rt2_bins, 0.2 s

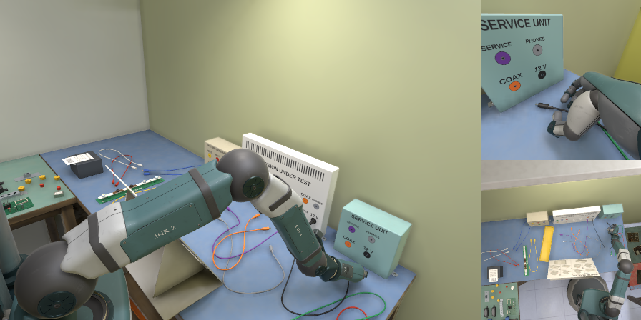R 773 51 22, 43 51 -74, 76 -65 0, 12, tips 18 28 106, 17 66 107, 6 44 74. Base. Camera 157 -439 720, 39 81 -43, 91 -41 5

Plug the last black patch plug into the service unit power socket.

0 134 133 126 117 136 138 223 128 128 128 128 128 128 128 128 128 128 128 128
